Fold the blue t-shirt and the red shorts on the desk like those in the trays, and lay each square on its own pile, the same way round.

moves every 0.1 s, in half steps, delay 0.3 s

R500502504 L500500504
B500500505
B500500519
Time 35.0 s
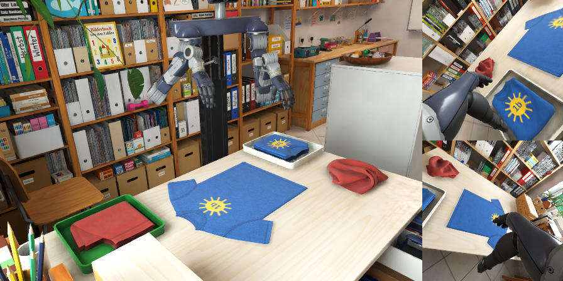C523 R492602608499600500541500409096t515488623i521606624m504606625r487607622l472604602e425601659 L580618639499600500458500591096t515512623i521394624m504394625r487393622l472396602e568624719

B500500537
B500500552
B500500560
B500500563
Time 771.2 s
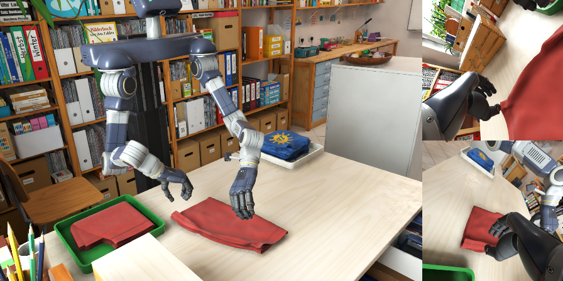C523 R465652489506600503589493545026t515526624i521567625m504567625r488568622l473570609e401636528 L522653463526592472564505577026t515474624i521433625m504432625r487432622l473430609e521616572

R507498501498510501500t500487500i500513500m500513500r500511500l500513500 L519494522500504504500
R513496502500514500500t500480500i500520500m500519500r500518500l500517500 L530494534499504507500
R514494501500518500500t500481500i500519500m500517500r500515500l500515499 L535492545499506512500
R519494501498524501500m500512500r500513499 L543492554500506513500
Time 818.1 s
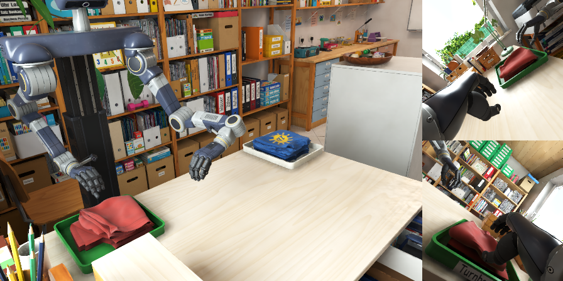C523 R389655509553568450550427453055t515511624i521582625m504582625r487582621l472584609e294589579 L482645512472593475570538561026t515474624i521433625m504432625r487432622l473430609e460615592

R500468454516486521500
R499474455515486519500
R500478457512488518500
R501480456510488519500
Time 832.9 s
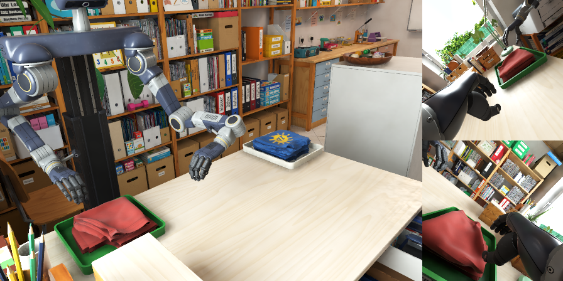C523 R383648485540585465564447444055t515512624i521581625m504582626r487582622l472584609e284590564 L482645512472593475570537561026t515474624i521433625m504432625r487432622l473430609e460615592

R515478469509484516500
R514478467509482516500e538566398
R513478470509482516500e545562394
R510482472509484516500
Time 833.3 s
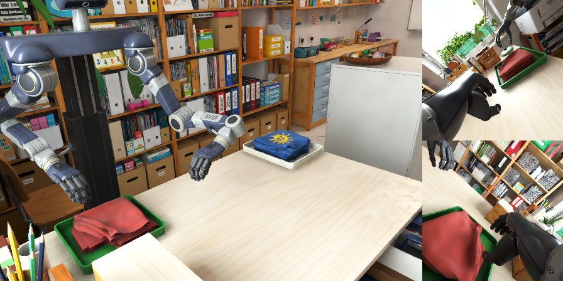C523 R388642477532592478576461448055t515512624i521581625m504582626r487582622l472584609e284597551 L482645512472593475570537561026t515474624i521433625m504432625r487432622l473430609e460615592

R509484475506484515500
R506488481503488510500
R501492488501492506500
R498498496500496504500
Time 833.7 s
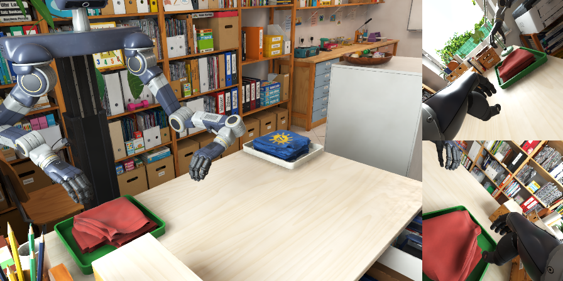C523 R391637470523597488586474457055t515512624i521581625m504582626r487582622l472584609e287604533 L482645512472593475570537561026t515474624i521433625m504432625r487432622l473430609e460615592

hold
hold
hold
Re531524477
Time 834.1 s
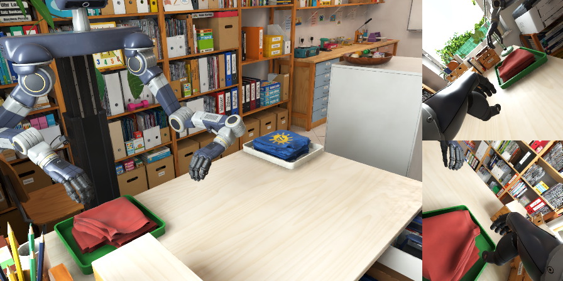C523 R392636468519598492590479461055t515512624i521581625m504582626r487582622l472584609e290606525 L482645512472593475570537561026t515474624i521433625m504432625r487432622l473430609e460615592

Re549542494
R492502502e563554507
R491504505e571556510
Re575554509
Re579550508
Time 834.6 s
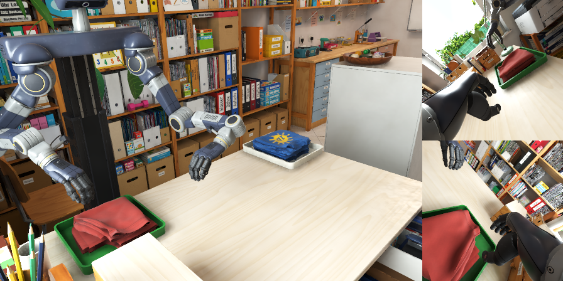C523 R392636468519598491590479461055t515512624i521581625m504582626r487582622l472584609e293609527 L482645512472593475570537561026t515474624i521433625m504432625r487432622l473430609e460615592

Re585546507
Re581540502
hold
hold
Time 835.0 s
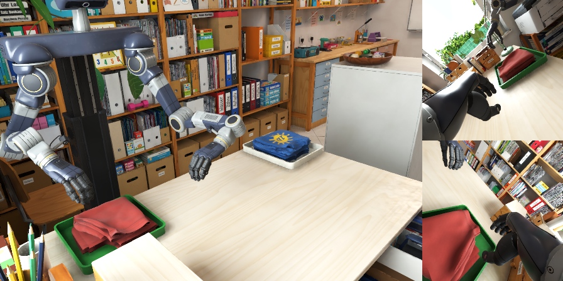C523 R392636468519598491590479461055t515512624i521581625m504582626r487582622l472584609e303617535 L482645512472593475570537561026t515474624i521433625m504432625r487432622l473430609e460615592

hold
R491506505496500497500 L488498499t500502500i500498500m500498500r500498500l500498500
R488510504494502494500 L481496494501498497500t500510500i500490500m500491500r500490500l500490500
R483516502492504489500 L471494488503496496500m500491500
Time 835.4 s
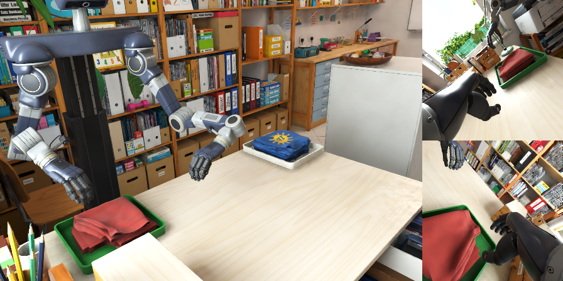C523 R392636468519598492590479461055t515512624i521581625m504582626r487582622l472584609e309620538 L482645512472593475570537561026t515474624i521433625m504432625r487432622l473430609e460615592

R480522504491504484500 L462492484504496495500
R476526506492506481500 L454490477504496495500
R474530507490506481500 L447488474506496494500
R471530509489506479500 L442488472506496494500
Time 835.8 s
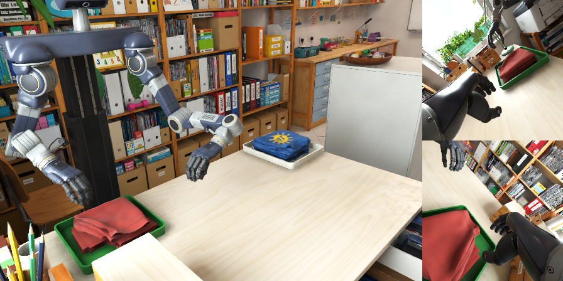C523 R391637468523597489588474460055t515512624i521581625m504582626r487582622l473584609e304617542 L479644510474593476569536563041t515481624i521425625m504425625r487424622l472422609e458616593

R467530511490508481500 L439490471507494492500
R466530513490508481500e504498520 L439492471507494492500
R467528515491506482500 L439494471507494492500
R469522514490506485500 L440498473507494492500
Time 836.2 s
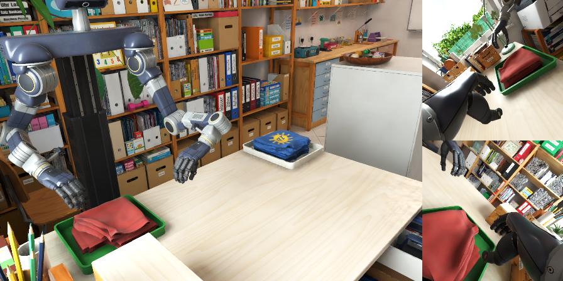C523 R387643469536591481581459458055t515512624i521581625m504582626r487582622l472584609e295609551 L469642504478595479568530566046t515484624i521423625m504423625r487422622l472420609e453618591

R469518514490506485500 L440500473508492494500
R468516517490506485500 L437502472508492494500
R467516518491506487500 L437502472509494491500
R465516519492506489500 L437504475509494491500
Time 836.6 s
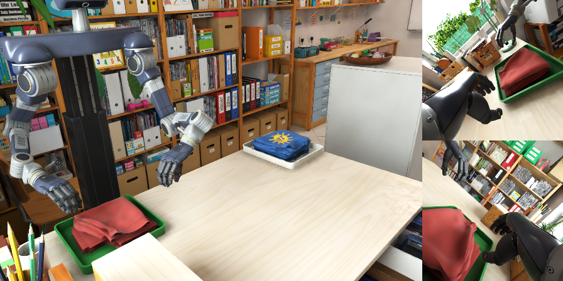C523 R381647470546584472572446456055t515512624i521581625m504582626r487582622l473584609e297605563 L457640497485598484567522571046t515484624i521423625m504423625r487422622l472420609e450620590

R466514521493506488500 L438504474509494491500
R467514522493506488500e524510507 L437506475511494492500
R467512522493506490500e521508505 L437506475511492492500
R467510522493506490500e518508504 L437506475509492491500
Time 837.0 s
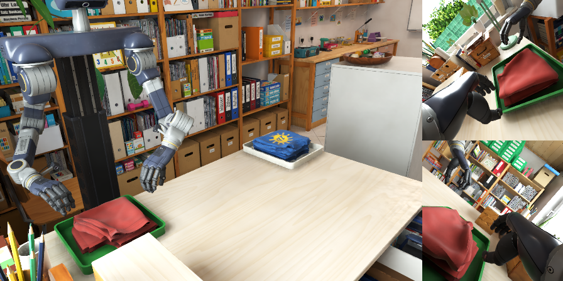C523 R375649472552578465565437457055t515512624i521581625m504582626r487582622l473584609e306606574 L445641491491599489564514575046t515484624i521423625m504423625r487422622l472420609e447620586

R469510523494506492500 L437508475509492491500
R471508522496504493500 L438508474511492492500
R474506519496502493500 L439510476511494492500
R475504518494502494500 L442512477510494493500
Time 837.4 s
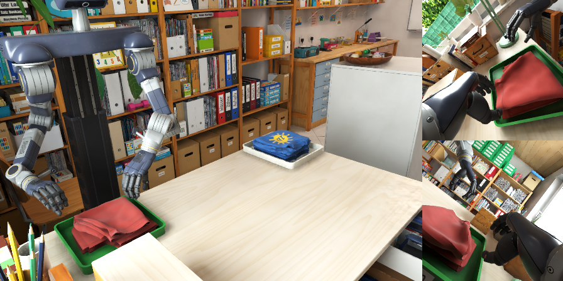C523 R368651476556571457557429458055t515512624i521581625m504582626r487582622l473584609e312605580 L432642485498600497560503580046t515484624i521423625m504423625r487422622l472420609e446618579

R475504518495504496500 L442516477510492493500
R477502517498504496500 L442520477511492492500
R479502516498502496500 L443524478512492493500
R481500515498502496500 L446526479511492494500
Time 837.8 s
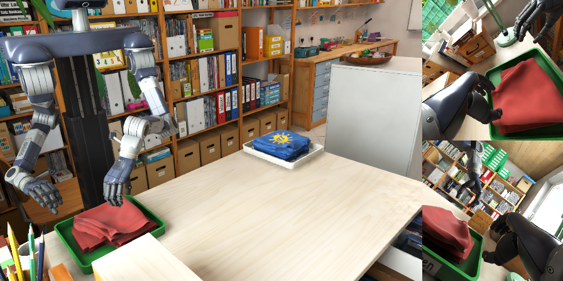C523 R362652480559565452551424459055t515512624i521581625m504582626r487582622l473584609e316604583 L418644478505600507555492583046t515484624i521423625m504423625r487422622l472420609e443614570

R483500516498502496500e496504493 L448528480508494494500
R485500515 L455526483508494494500
R488500511497500499500 L465522489507494496500
R491500509 L474516494505496497500
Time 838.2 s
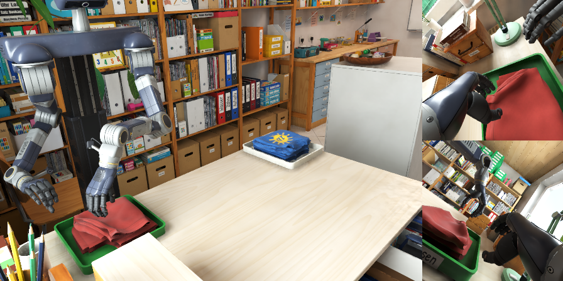C523 R358651483560563450548422460055t515512624i521581625m504582626r487582622l473584609e317603585 L407648473509598515550482585046t515484624i521423625m504423625r487422622l472420609e438609560

R495500507 L483512498
L492506502
L496502505500500500500
hold
